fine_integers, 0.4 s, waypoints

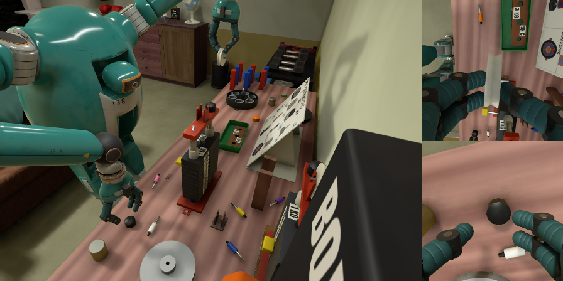R 322 -286 65, 0 0 -100, 18 98 0, 38, tips 0 -28 145, 12 27 146, -12 27 147. L 413 213 414, -4 0 -100, 100 -1 -4, 9, tips 0 13 145, 12 -12 146, -12 -13 146. Base. Camera 675 -569 623, -28 75 -60, 93 37 4
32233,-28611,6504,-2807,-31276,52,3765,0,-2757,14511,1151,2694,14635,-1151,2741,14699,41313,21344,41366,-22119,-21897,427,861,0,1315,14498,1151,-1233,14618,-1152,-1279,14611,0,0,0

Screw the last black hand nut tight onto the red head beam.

32264,-27875,2332,-2777,-31901,776,3777,0,-2764,14507,1151,2657,14645,-1151,2750,14693,41305,21334,41392,-22121,-21896,426,0,0,-173,13845,1151,-133,14218,-1151,-80,14111,-11,6,-1
